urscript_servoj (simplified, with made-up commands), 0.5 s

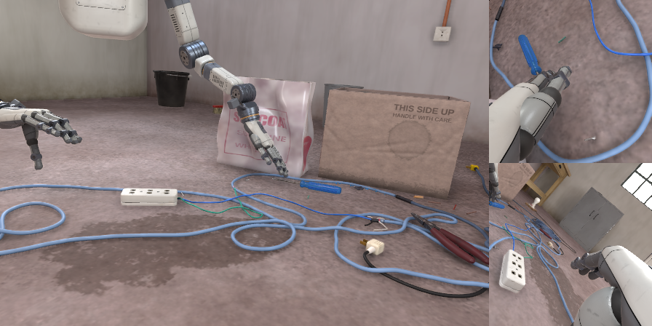R joints 40 32 -98 50 22 46 25, 422 -61 121, 29 53 -80, 28 75 60, 96, tips 15 -12 123, 21 106 124, 4 106 125, -13 107 122, -28 104 102. L joints -12 18 26 72 16 -47 28, 279 434 44, -8 -25 -97, -57 -78 24, 29, tips 55 -104 74, 27 -143 97, 4 -153 103, -18 -145 97, -40 -123 85. Torso joints 14. Camera 1246 157 329, -93 25 -26, 24 97 7
right: servoj([0.6908, 0.5499, -1.7141, 0.8691, 0.3813, 0.7990, 0.4329])
right: rq_move(0)
right: set_thumb([0.015, -0.012, 0.123])
right: set_index([0.021, 0.106, 0.124])
right: set_middle([0.004, 0.106, 0.125])
right: set_ring([-0.013, 0.107, 0.122])
right: set_little([-0.028, 0.104, 0.102])
left: servoj([-0.2172, 0.3175, 0.4528, 1.2578, 0.2838, -0.8269, 0.4924])
left: rq_move(177)
left: set_thumb([0.055, -0.104, 0.074])
left: set_index([0.027, -0.143, 0.097])
left: set_middle([0.004, -0.153, 0.103])
left: set_ring([-0.018, -0.145, 0.097])
left: set_little([-0.040, -0.123, 0.085])
set_torso([0.014])

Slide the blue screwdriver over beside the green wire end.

left: servoj([-0.0289, 0.4131, 0.4844, 0.8774, 0.5469, -0.5537, 0.3612])
left: set_thumb([0.056, -0.104, 0.074])
left: set_index([0.026, -0.144, 0.096])
left: set_middle([0.004, -0.154, 0.102])
left: set_little([-0.039, -0.123, 0.085])
